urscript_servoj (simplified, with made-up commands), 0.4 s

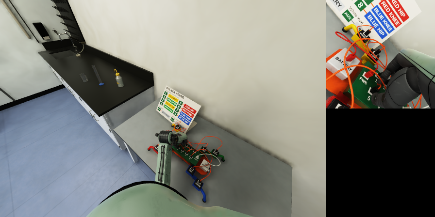R joints 30 2 120 -29 -94 22, 416 -302 111, -19 -9 -98, 42 -91 0, 11, tips 19 35 149, 21 77 150, 8 53 89, -14 48 80. Torso joints 685. Base. Head -24 44. Camera 105 -33 869, 66 -29 -69, -40 -92 0
servoj([0.5190, 0.0262, 2.0934, -0.5113, -1.6452, 0.3847])
rq_move(230)
set_thumb([0.019, 0.035, 0.149])
set_index([0.021, 0.077, 0.150])
set_middle([0.008, 0.053, 0.089])
set_ring([-0.014, 0.048, 0.080])
set_torso([0.685])
set_base([0.000, 0.000, 0.0000])
set_head([-0.4150, 0.7674])

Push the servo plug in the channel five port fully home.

servoj([0.5197, 0.0233, 2.0876, -0.5098, -1.6375, 0.3880])
rq_move(236)
set_thumb([0.019, 0.038, 0.149])
set_index([0.021, 0.074, 0.150])
